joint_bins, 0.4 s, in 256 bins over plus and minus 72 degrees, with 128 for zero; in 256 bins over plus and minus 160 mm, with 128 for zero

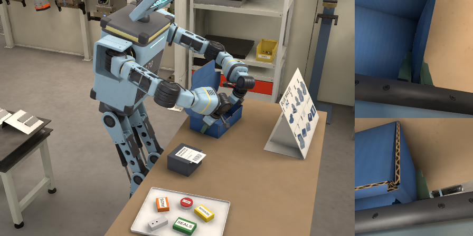R joints 95 25 -106 78 -70 81 61, 430 -128 22, -44 10 -90, -21 -98 0, 9. L joints 85 11 -85 56 88 -103 -146, 480 113 26, -45 10 -89, 21 98 0, 9. Torso joints 488. Base. Camera 960 -1820 1148, -32 80 -51, 93 37 0

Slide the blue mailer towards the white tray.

128 128 128 128 128 128 128 0 127 126 128 124 127 130 125 16 127 128 128 128
